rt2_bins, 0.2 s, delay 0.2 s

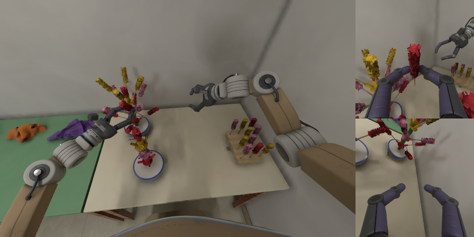R 569 -121 346, 57 49 -66, 80 -17 57, 41, tips 0 -29 146, 0 28 147. L 496 146 378, 74 -67 3, -67 -74 -2, 14, tips 0 15 146, 0 -15 146. Base. Head -6 49. Camera 94 -8 763, 65 -7 -75, -10 -99 0

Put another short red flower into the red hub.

0 131 100 111 101 125 135 173 128 128 128 128 128 128 107 154 114 108 133 132 254 128 128 128 128 128 128 128 128 128 128 128
